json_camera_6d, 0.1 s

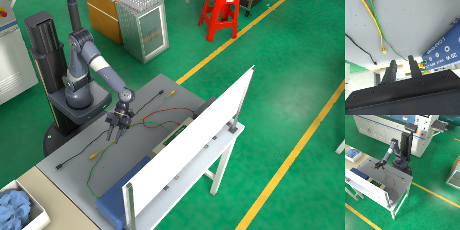R -288 118 1523, -32 95 6, 92 33 -20, 31. Base. Camera 1345, 6 -65 -76
{"arm": {"position": [-0.288, 0.118, 1.523], "rotation": [0.209, 0.006, 0.978, 0.924, 0.326, -0.200], "gripper": 0.031}, "base": [0.000, 0.000, 0.000]}

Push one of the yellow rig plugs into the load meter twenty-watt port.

{"arm": {"position": [-0.324, 0.132, 1.522], "rotation": [0.305, 0.047, 0.951, 0.851, 0.434, -0.295], "gripper": 0.031}, "base": [0.000, 0.000, 0.000]}
